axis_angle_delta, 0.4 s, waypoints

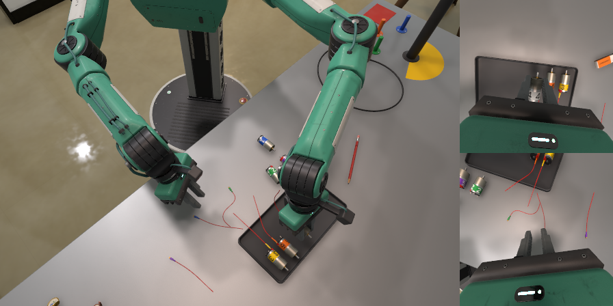R 747 181 82, 9 44 -89, 99 -13 3, 20. L 784 448 73, 19 21 -96, 77 -64 1, 24. Camera 1028 307 814, -50 -8 -86, -15 99 0

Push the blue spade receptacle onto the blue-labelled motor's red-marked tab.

right position: 2.2 -0.5 -3.3; rotation: -0.49 0.26 -0.83 8.8
left position: 0.7 0.6 -2.2; rotation: 0.54 -0.06 0.84 3.3; gripper: 0.0
